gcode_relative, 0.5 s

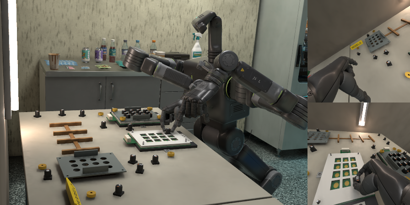R 308 50 42, 32 33 -89, 72 -70 0, 8, tips 16 32 124, 15 65 125, 7 45 63, -10 43 56, -22 42 51. L 452 369 186, 0 0 -100, -100 0 0, 72, tips 15 12 123, 16 -105 124, 7 -44 75, -10 -40 66, -22 -39 60. Base. Camera 1280 1332 568, -55 -80 -25, -83 56 6

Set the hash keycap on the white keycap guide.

T1 G91 G1 X0.7 Y-1.1 Z22.0 A0.0 B0.0 C0.0 S18.6
T1 M100 (thumb) -0.2 -8.7 0.1
T1 M100 (index) -0.1 5.3 0.2
T1 M100 (middle) 0.0 -0.5 5.1
T1 M100 (ring) 0.2 -1.8 4.2
T1 M100 (little) 0.1 -1.5 3.0
T2 G91 G1 X0.2 Y0.1 Z-0.1 A0.0 B0.0 C0.0 S71.6
